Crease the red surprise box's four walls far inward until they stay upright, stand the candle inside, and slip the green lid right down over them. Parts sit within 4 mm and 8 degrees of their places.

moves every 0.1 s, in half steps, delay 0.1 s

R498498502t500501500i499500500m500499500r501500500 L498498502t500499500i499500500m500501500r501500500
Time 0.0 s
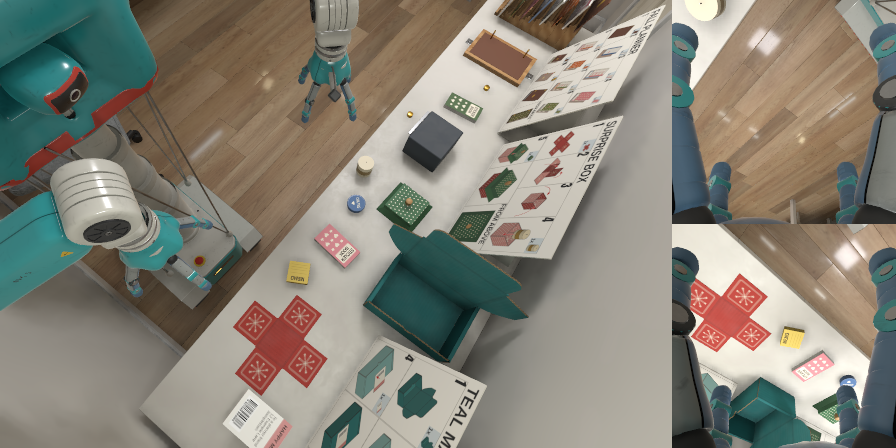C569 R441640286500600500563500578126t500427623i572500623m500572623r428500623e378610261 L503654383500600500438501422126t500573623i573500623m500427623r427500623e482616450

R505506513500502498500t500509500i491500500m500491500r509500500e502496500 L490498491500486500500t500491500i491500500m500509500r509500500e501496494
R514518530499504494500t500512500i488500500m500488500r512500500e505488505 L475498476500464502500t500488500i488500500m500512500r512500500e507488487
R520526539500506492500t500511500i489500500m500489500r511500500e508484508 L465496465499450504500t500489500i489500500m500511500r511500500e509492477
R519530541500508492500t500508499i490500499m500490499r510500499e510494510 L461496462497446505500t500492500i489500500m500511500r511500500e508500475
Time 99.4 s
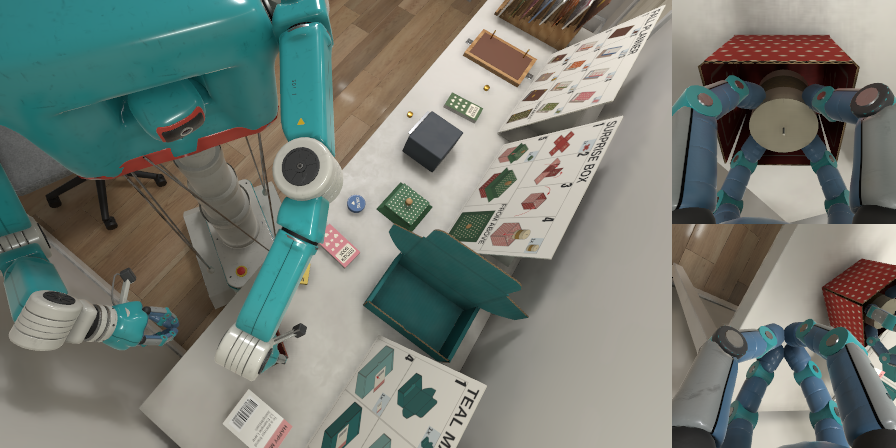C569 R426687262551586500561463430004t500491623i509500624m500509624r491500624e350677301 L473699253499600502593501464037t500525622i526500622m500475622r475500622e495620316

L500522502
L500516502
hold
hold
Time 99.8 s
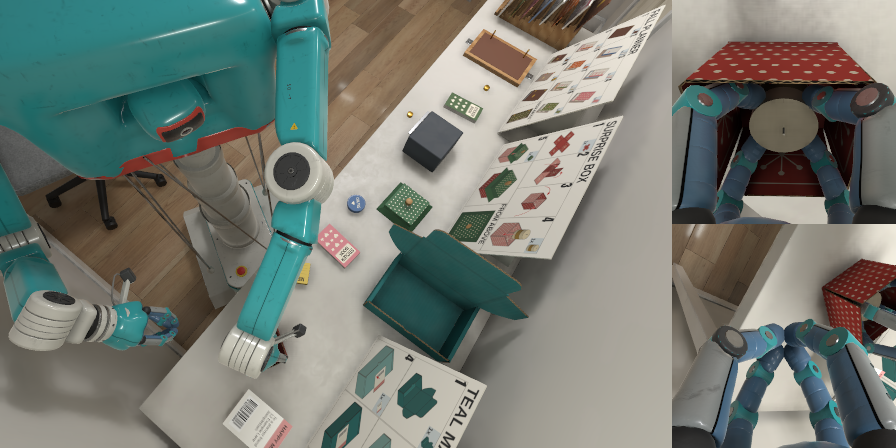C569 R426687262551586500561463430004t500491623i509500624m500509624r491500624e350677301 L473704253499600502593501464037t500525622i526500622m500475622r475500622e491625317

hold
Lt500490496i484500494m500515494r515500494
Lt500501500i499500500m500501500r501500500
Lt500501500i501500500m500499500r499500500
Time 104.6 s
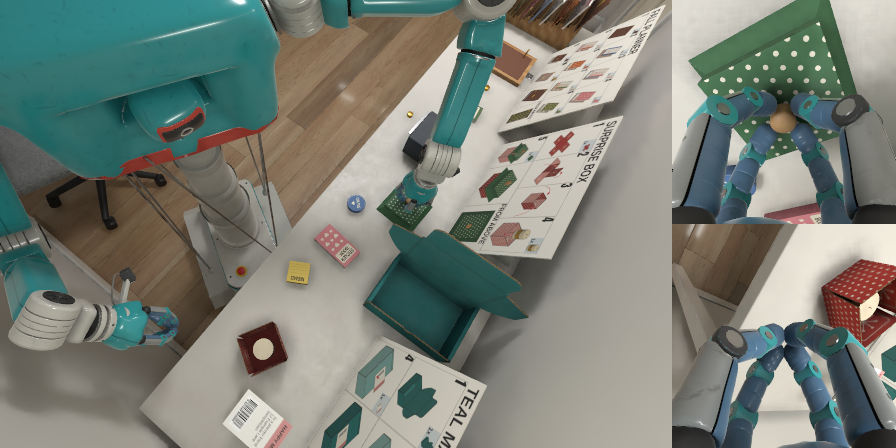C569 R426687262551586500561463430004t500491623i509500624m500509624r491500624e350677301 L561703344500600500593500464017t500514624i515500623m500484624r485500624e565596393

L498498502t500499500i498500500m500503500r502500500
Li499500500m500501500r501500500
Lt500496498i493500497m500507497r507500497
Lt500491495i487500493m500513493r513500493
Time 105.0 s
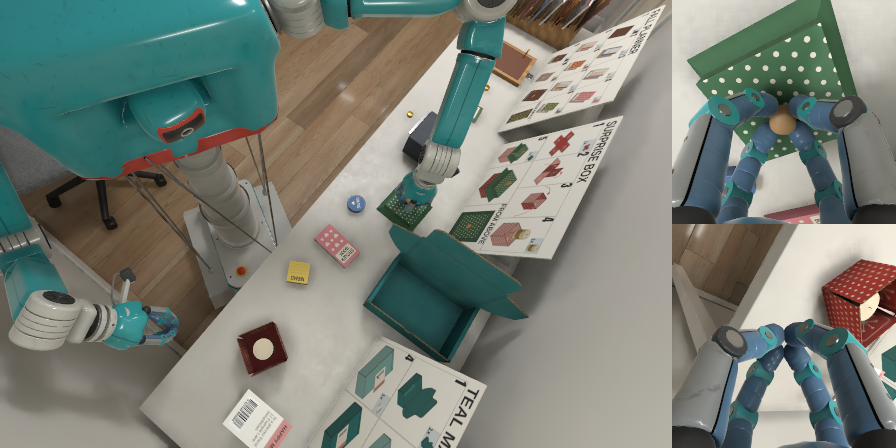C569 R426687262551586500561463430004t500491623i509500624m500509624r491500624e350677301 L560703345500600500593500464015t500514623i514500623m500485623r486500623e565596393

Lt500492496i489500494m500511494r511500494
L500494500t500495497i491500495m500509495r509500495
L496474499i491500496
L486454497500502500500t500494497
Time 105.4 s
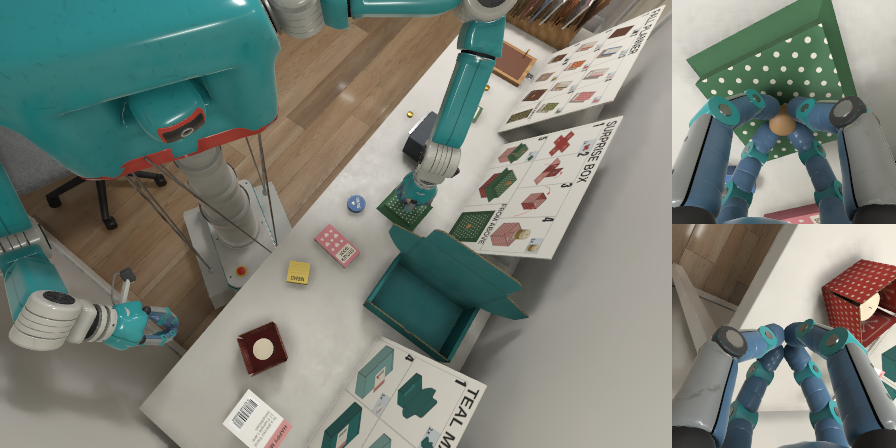C569 R426687262551586500561463430004t500491623i509500624m500509624r491500624e350677301 L560702344500600500593501464013t500513622i514500622m500486622r487500623e565596393

L458446488500506500500t500493497i489500495m500511495r511500495
L429446480500508500500t500492495i487500493m500513493r513500493
L412456474500510498500
L402466470500510500500t500492496m500512494r512500494
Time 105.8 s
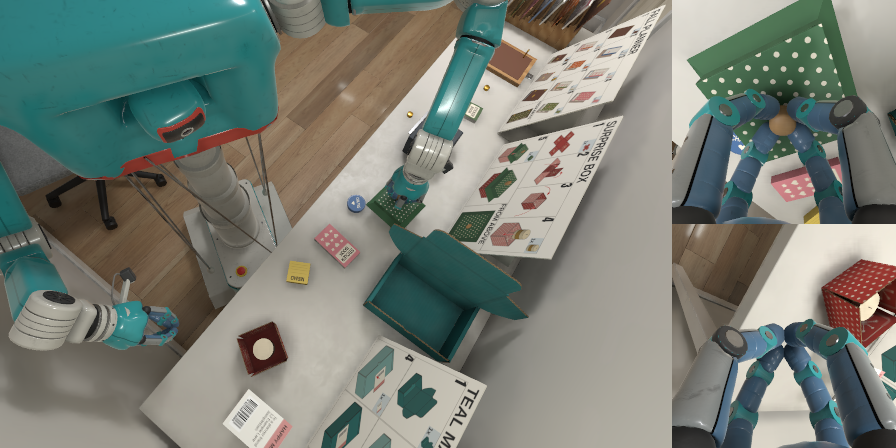C569 R426687262551586500561463430004t500491623i509500624m500509624r491500624e350677301 L549691341500600500592500460013t500512622i513500622m500486622r488500622e565592395

L401470467500510500500i487500493m500513493r513500493e496494438
L401472465500510500500t500490496i484500492m500515492r515500492e492494426
L402472461500510500500t500490495i485500492e488498419
L405470458500510500500t500491495r514500492e481500414
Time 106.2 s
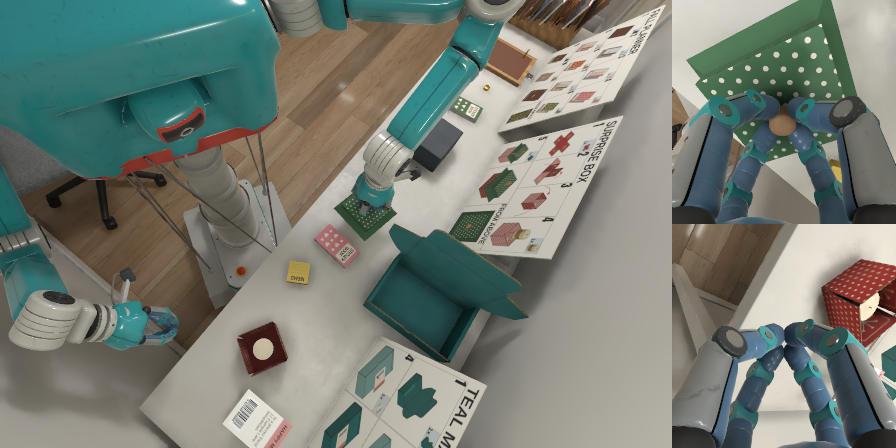C569 R426687262551586500561463430004t500491623i509500624m500509624r491500624e350677301 L525684332501600500588500452012t500512622i513500622m500486622r488500622e563591377

L406468454500510502500t500492495i487500493m500513493r512500493e475498412
L407468450500510502500t500493496i488500494m500512494r511500494e466496408
L413472441500510500500t500494497i489500495m500511495e456496404
L421476433500510500500t500493496i488500494m500512494e451498409
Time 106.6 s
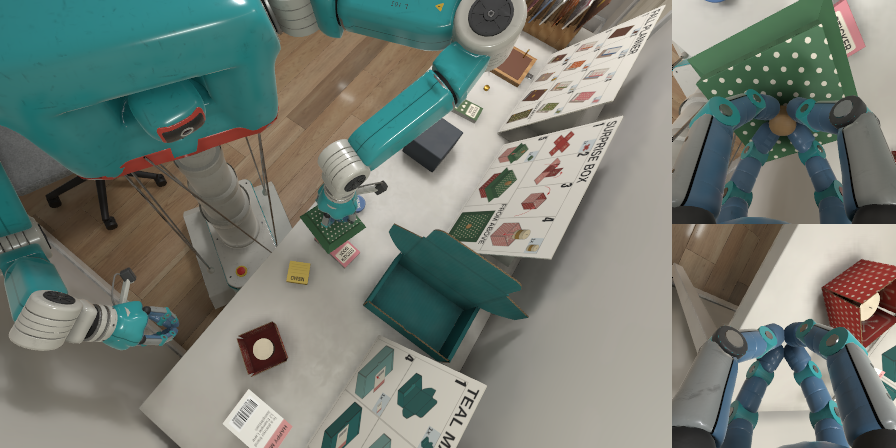C569 R426687262551586500561463430004t500491623i509500624m500509624r491500624e350677301 L507679322500600500584500446012t500512622i513500622m500486622r488500622e558590362

L429482422500508500500e444502413
L438488414500508500500
L443492409500510502500
L450496406500510502500
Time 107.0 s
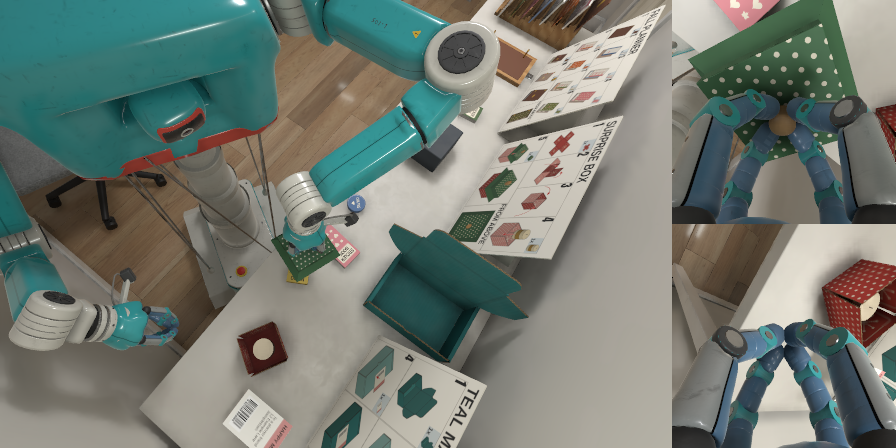C569 R426687262551586500561463430004t500491623i509500624m500509624r491500624e350677301 L492676303500600501580500440013t500512622i514500623m500486622r488500622e546591343

L456500404498510500500t500492496i487500493m500513493r512500494
L459502400498510500500
L461502401498510500500
L461504399498510500500
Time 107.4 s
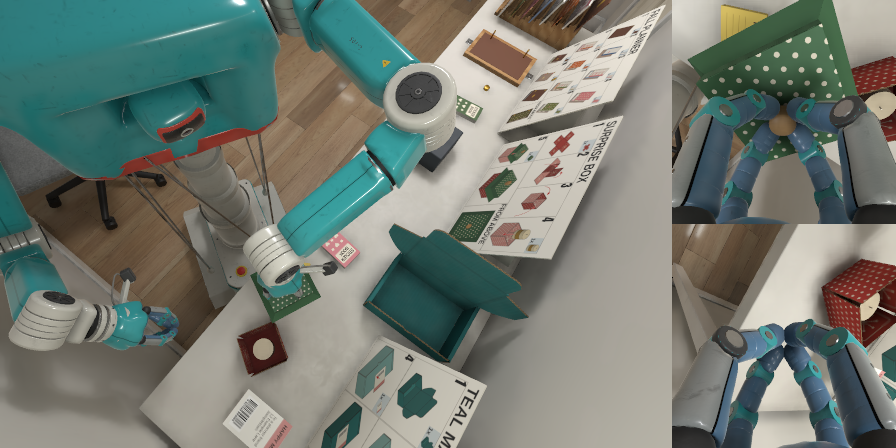C569 R426687262551586500561463430004t500491623i509500624m500509624r491500624e350677301 L483676281500600501575501434013t500512622i513500622m500486622r488500622e533595329

L463506399498510500500
L465508402498510500500
L470514415498508500500
L478522435498506500500
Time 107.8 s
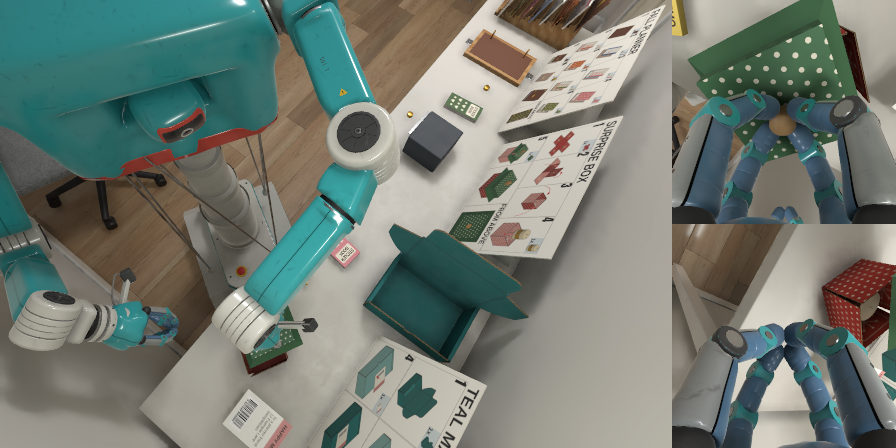C569 R426687262551586500561463430004t500491623i509500624m500509624r491500624e350677301 L475679260500600501570501429013t500512622i513500622m500486622r488500622e514603319

L488516464
hold
hold
hold
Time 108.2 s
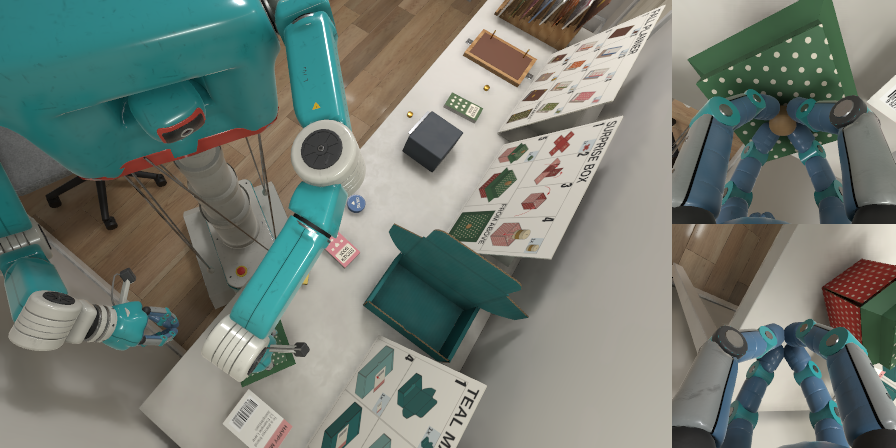C569 R426687262551586500561463430004t500491623i509500624m500509624r491500624e350677301 L473682253500600501569501427013t500512622i513500622m500486622r488500622e502610316

L500510500498498500500
L502522500
L502528500500498500500
L500528500
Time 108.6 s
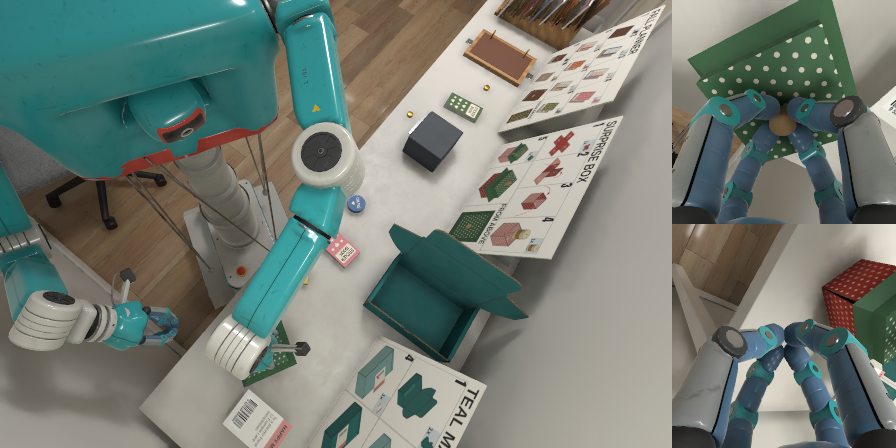C569 R426687262551586500561463430004t500491623i509500624m500509624r491500624e350677301 L473685253500600500569500428013t500512622i513500622m500486622r488500622e502611316

L498526500
L500524502
L500520502
L500514502
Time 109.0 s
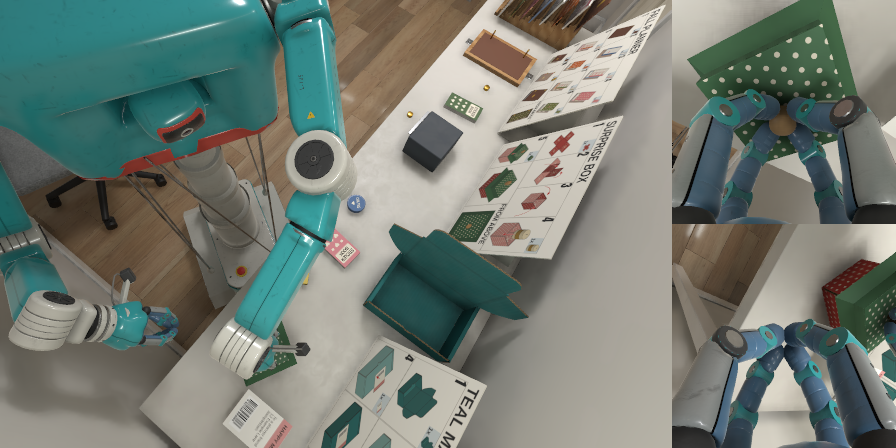C569 R426687262551586500561463430004t500491623i509500624m500509624r491500624e350677301 L473692253500600500570500428012t500512622i513500622m500486622r488500622e500615316

L500506502
hold
hold
Lt500496498i493500497m500507497r507500497
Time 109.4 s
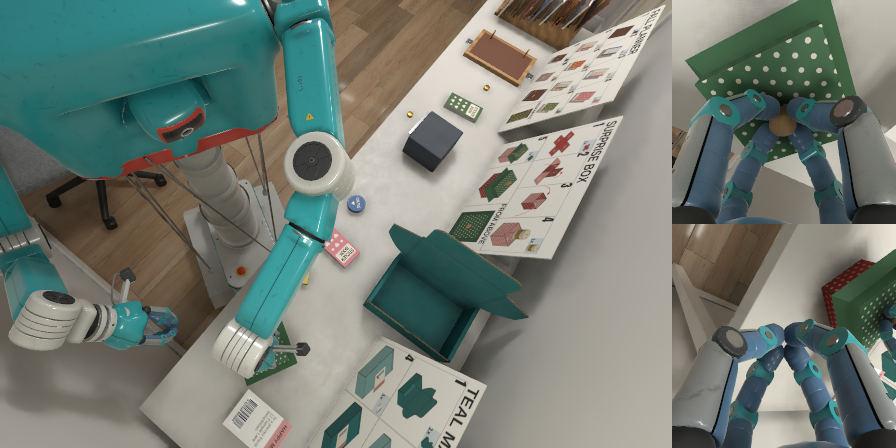C569 R426687262551586500561463430004t500491623i509500624m500509624r491500624e350677301 L473693253500600500570500428012t500512622i513500622m500486622r488500622e499617316

L500500502t500501500i499500500m500501500r501500500
Lt500502500i501500500m500499500r498500500
L500498502t500503500i503500500m500497500r497500500
L500492502t500503500i504500500m500496500r496500500
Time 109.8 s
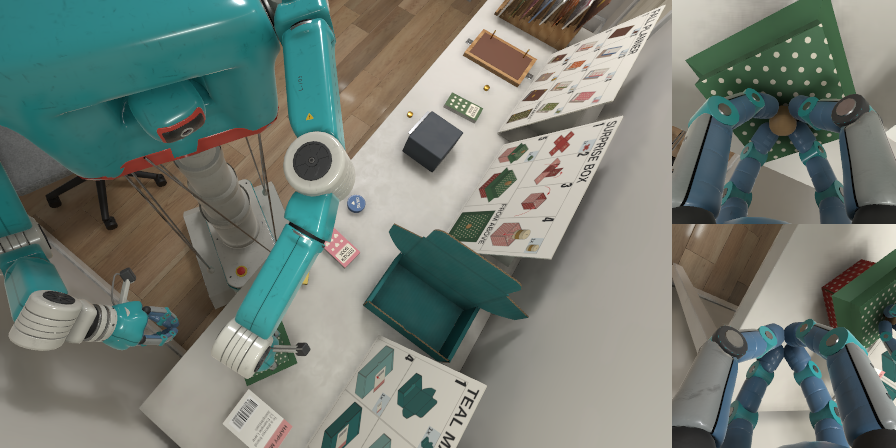C569 R426687262551586500561463430004t500491623i509500624m500509624r491500624e350677301 L473693253500600500570500428016t500514622i515500623m500485623r486500623e499617316

L500478502t500508500i508500500m500491500r491500500
L500454502t500508500i508500500r491500500
L500432502
L500410502t500504501
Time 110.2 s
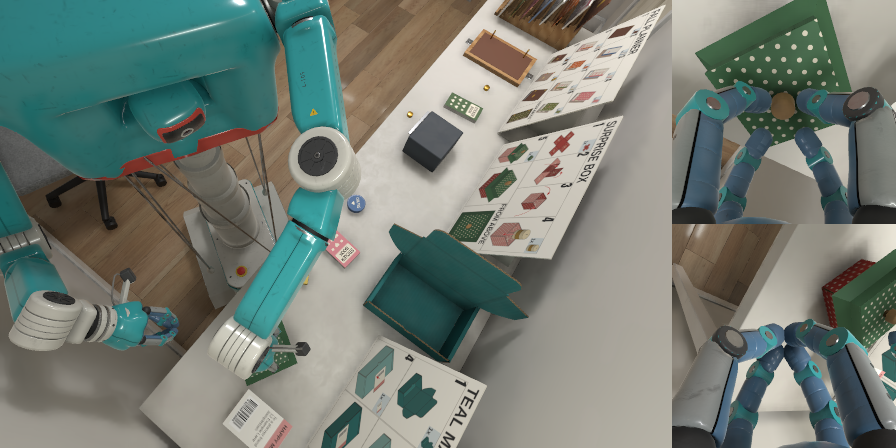C569 R426687262551586500561463430004t500491623i509500624m500509624r491500624e350677301 L473686253500600500570500428031t500522622i522500623m500478622r478500623e501613316

L500402502
L500436502m500499501
L500478502i501500500
hold
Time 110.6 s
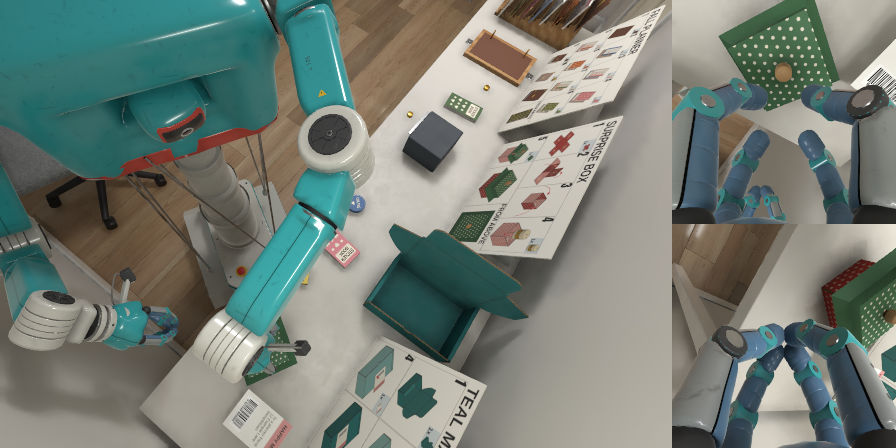C569 R426687262551586500561463430004t500491623i509500624m500509624r491500624e350677301 L473671253500600500570500428036t500525623i524500623m500475623r476500623e504603316

hold
L498496502
hold
hold
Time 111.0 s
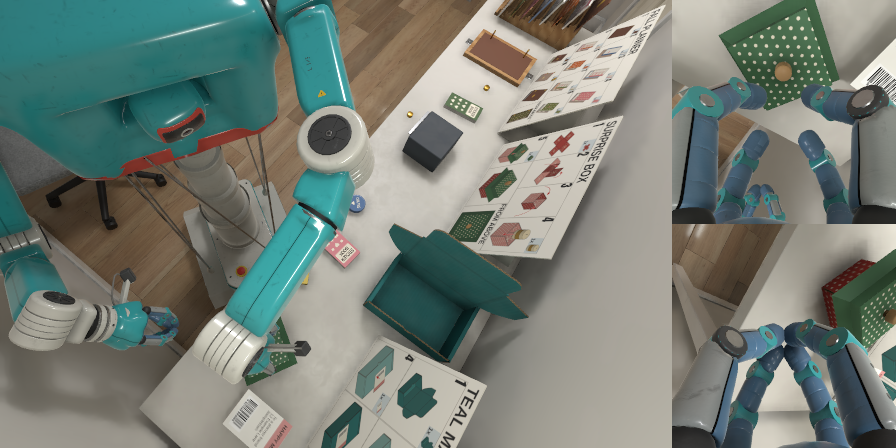C569 R426687262551586500561463430004t500491623i509500624m500509624r491500624e350677301 L473671253500600500570500428036t500525623i525500623m500475623r476500623e504603316

hold
hold
hold
hold
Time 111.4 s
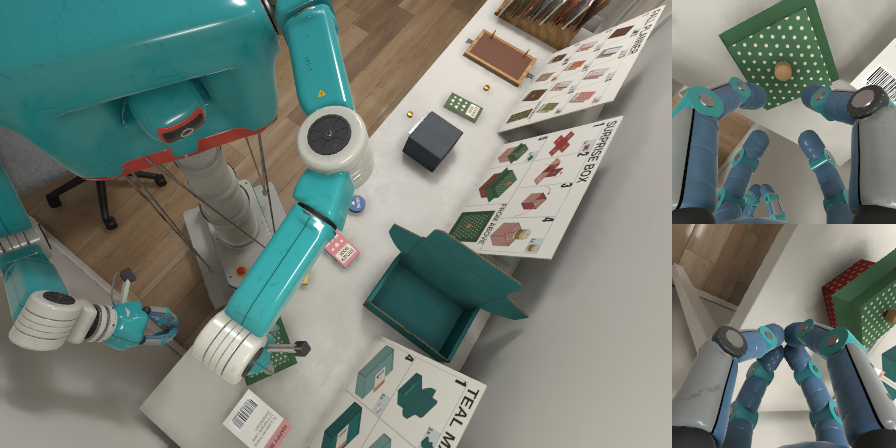C569 R426687262551586500561463430004t500491623i509500624m500509624r491500624e350677301 L473671253500600500570500428036t500525623i525500623m500475623r476500623e504603316

hold
hold
hold
hold
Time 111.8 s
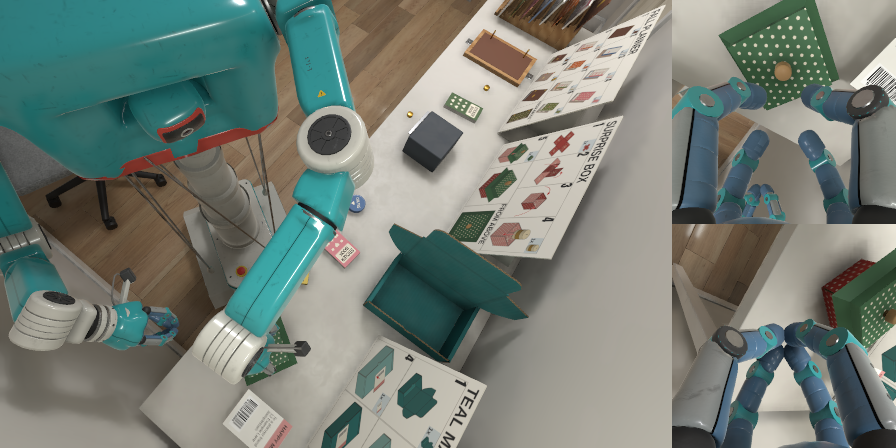C569 R426687262551586500561463430004t500491623i509500624m500509624r491500624e350677301 L473671253500600500570500428036t500525623i525500623m500475623r476500623e504603316

hold
hold
hold
hold
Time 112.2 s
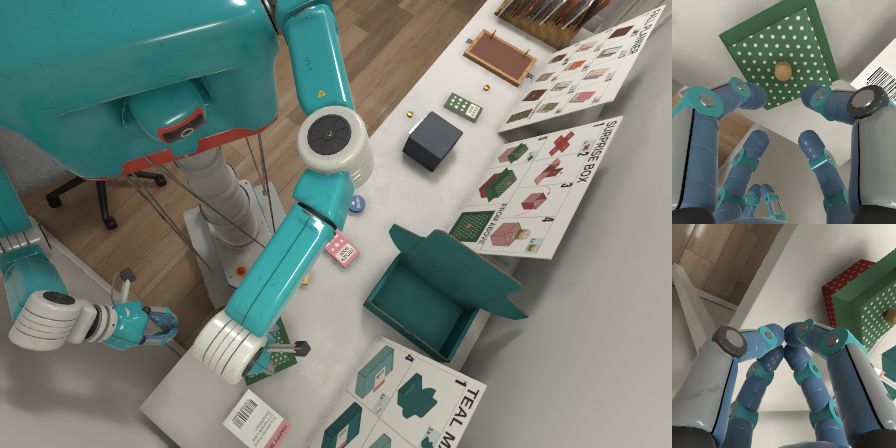C569 R426687262551586500561463430004t500491623i509500624m500509624r491500624e350677301 L473671253500600500570500428036t500525623i525500623m500475623r476500623e504603316

done
